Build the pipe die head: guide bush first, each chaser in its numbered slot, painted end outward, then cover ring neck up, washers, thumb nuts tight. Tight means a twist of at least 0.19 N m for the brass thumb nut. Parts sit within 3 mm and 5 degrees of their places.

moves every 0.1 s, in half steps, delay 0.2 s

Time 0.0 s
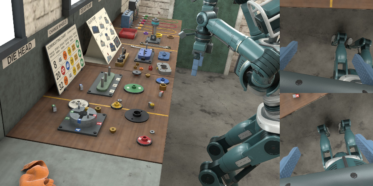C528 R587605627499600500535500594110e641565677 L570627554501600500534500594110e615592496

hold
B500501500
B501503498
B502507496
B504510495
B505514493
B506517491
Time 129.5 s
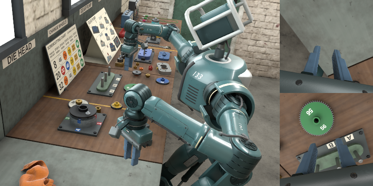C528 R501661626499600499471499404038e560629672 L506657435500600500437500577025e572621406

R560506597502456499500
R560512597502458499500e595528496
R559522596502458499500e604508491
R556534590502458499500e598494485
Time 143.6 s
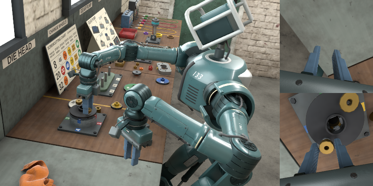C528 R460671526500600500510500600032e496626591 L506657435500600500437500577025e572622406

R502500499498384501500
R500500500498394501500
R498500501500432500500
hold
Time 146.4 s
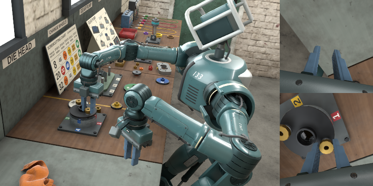C528 R460671526499600500583501445026e496626591 L506657435500600500437500577025e572622406

R500500500499616498500
R500500500498616496500
R500500500498616496500
R500500500499616498500
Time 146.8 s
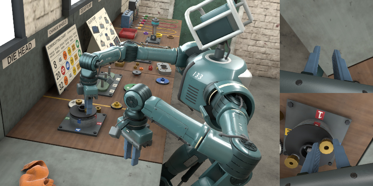C528 R460671526499600501516501401026e496627591 L506657435500600500437500577025e572622406

R500500500499616498500
R500500500499616498500
R500500500500614500500
R500500500500616500500
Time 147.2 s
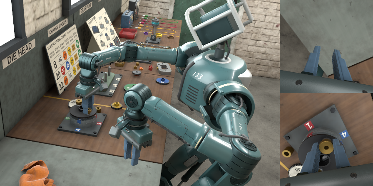C528 R460671526500600500438500421026e496627590 L506657435500600500437500577025e572622406

R500500500500616500500
R500500500499616498500
R500500500499608498500
R500500500500568500500
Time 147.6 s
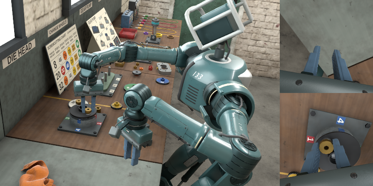C528 R460671526500600500402500482026e496627591 L506657435500600500437500577025e572622406

R500500500500528500500
hold
hold
R500500500500500500510
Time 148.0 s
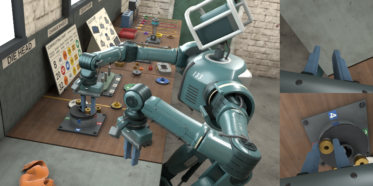C528 R460671526500600500403500523026e496627591 L506657435500600500437500577025e572622406

R500500500500500500506
hold
hold
R500500500500492500500
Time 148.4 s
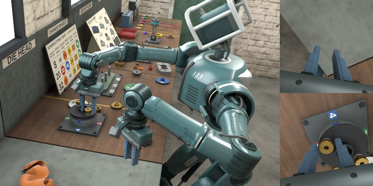C528 R460671526500600500403500523032e496627591 L506657435500600500437500577025e572622406

R500500500500454500500
R500500500500412500500
R500500500500390500500
R500500500500384500500
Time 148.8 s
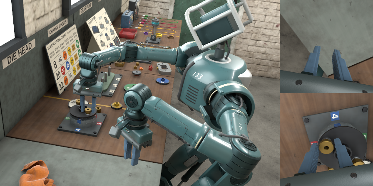C528 R460671526500600500400500492032e496627591 L506657435500600500437500577025e572622406

R500500500498384501500
R500500500498386501500
R500500500500386500500
R500500500501386502500
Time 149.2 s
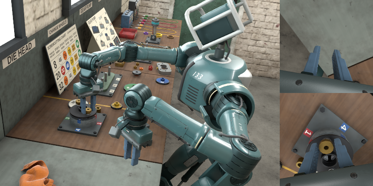C528 R460671526500600500438500422032e496627591 L506657435500600500437500577025e572622406

R500500500499384503500
R500500500498386501500
R500500500500384500500
R499500498500384500500
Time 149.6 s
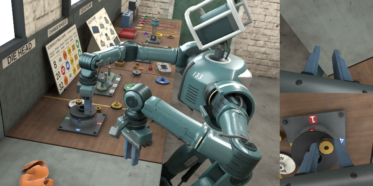C528 R460671526500600500515500401032e496627591 L506657435500600500437500577025e572622406

R500498500500384500500
R500498500498386501500
R500500500498384501500
R500500500498384501500
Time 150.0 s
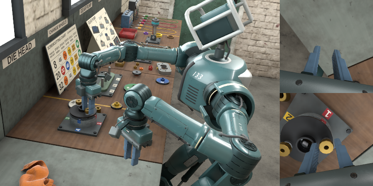C528 R460671526500600500577500436032e496627590 L506657435500600500437500577025e572622406

R500500500501386502500
R500500500501386502500
R500500500500386500500
R500500500500384500500
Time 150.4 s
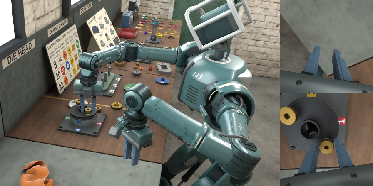C528 R460671526500600500597500522032e496626591 L506657435500600500437500577025e572622406

R500500500498384501500
R500500500498384501500
R500500500500386500500
R500500500500386500500
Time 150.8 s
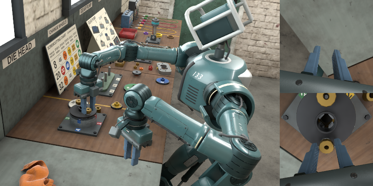C528 R460671526500600500558500582032e496626591 L506657435500600500437500577025e572622406

R500500500500386500500
R500500500498386501500
R500500500499386503500
R500500500501392502500
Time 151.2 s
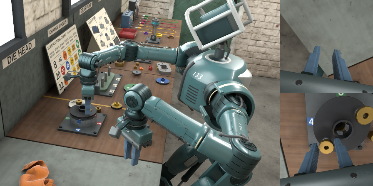C528 R460671526500600500471500596032e496626591 L506657435500600500437500577025e572622406

R500500500500430500500
R500500500500472500500
hold
hold
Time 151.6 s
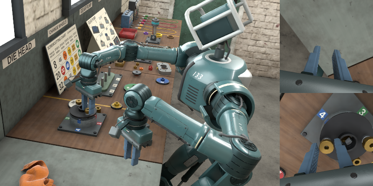C528 R460671526500600500427500568032e496626591 L506657435500600500437500577025e572622406

R500500500500502500468
hold
hold
hold
